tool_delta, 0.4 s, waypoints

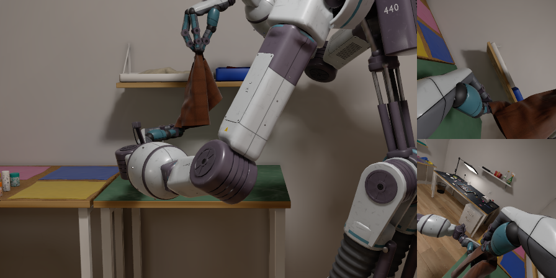R -30 -21 1849, -14 98 -12, -95 -17 -27, 0, tips 21 49 154, 30 61 154, 6 65 155. L -103 240 1882, 82 -18 54, 55 0 -84, 0, tips 21 -48 154, 30 -63 155, 6 -60 154. Base. Camera 1202, 0 14 99, 100 1 0

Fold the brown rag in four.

R501480496496505503500t502512497i499493497m500495498 L524493490505475501500t502479493i499515494m500505498 B500500500
